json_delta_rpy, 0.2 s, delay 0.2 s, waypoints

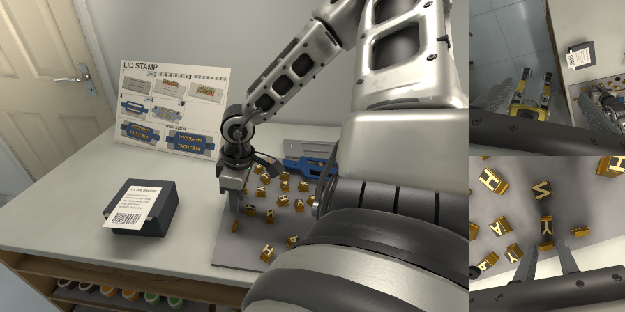R 290 -363 893, 0 1 -100, -34 94 1, 33. L 402 -42 1276, 0 0 -100, 0 -100 0, 110. Base. Head -55 35. Camera 91 -72 1278, 47 -67 -58, -82 -58 0

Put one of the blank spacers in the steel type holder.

{"right": {"position": {"x": 0.0, "y": -0.2, "z": -0.5}, "rotation": {"roll": 0.0, "pitch": -0.1, "yaw": -0.5}, "grip": 0.12}, "left": {"position": {"x": -0.1, "y": 0.1, "z": 0.1}}, "head": {"pan": 0.3, "tilt": 0.0}}
